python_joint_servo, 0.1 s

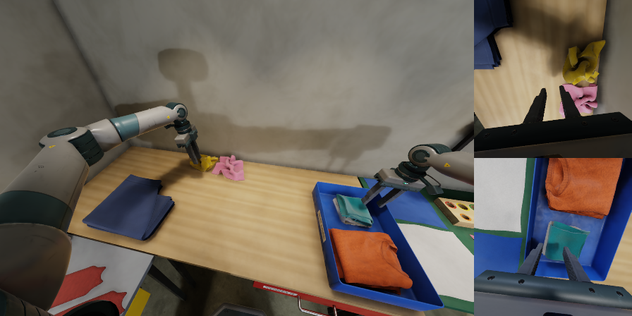R joints 89 64 -102 87 -84 74 -158, 606 -483 108, 0 11 -99, 0 99 11, 52. L joints 82 43 -86 74 -86 82 -60, 712 318 142, 0 -18 -98, 100 0 0, 34. Torso joints 744. Base. Camera 140 13 678, 75 13 -65, 16 -99 0
right.servo_j([1.545, 1.113, -1.782, 1.521, -1.472, 1.291, -2.752])
right.gripper.move(0.052)
left.servo_j([1.437, 0.754, -1.498, 1.294, -1.507, 1.434, -1.048])
left.gripper.move(0.034)
torso.move(0.744)
base.move(0.000, 0.000, 0.000)

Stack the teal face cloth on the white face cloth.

right.servo_j([1.541, 1.120, -1.780, 1.521, -1.475, 1.283, -2.771])
right.gripper.move(0.049)
